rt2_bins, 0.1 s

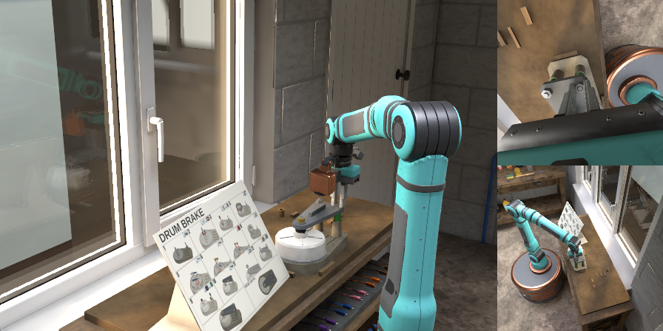R 419 -357 873, 0 0 -100, -100 -1 0, 16. Base. Camera -388 1252 1564, 55 -78 -31, -82 -58 1

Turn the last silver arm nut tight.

0 128 128 128 128 128 89 255 128 128 128
